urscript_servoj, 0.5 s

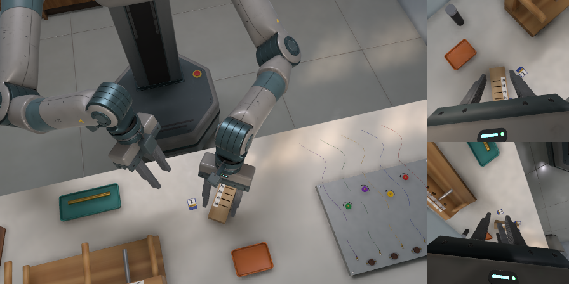R joints 69 17 -55 94 58 -101 8, 703 -29 146, 29 19 -94, -78 61 -12, 42. L joints 63 19 -52 77 -127 87 -170, 791 104 50, 32 -20 -92, -54 -84 0, 68. Torso joints 655. Camera 1028 43 974, -42 9 -90, 24 97 -1
servoj([1.2075, 0.2982, -0.9513, 1.6377, 1.0188, -1.7545, 0.1399]) # right
rq_move(172) # right
servoj([1.1028, 0.3397, -0.9076, 1.3378, -2.2165, 1.5101, -2.9705]) # left
rq_move(120) # left
set_torso([0.655])

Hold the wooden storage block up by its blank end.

servoj([1.1077, 0.3322, -0.9771, 1.2636, -2.1904, 1.4205, -2.9825]) # left
